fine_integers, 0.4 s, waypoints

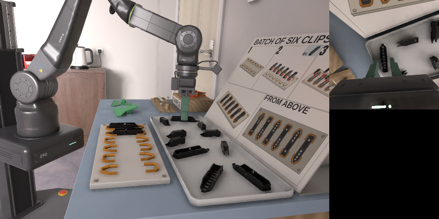R 619 96 24, 0 0 -100, 40 -92 0, 31. Camera 867 -558 214, -42 87 -24, 89 44 4
61943,9621,2448,30754,6353,27,3072

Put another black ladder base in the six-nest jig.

61942,9550,2459,30753,6353,26,0
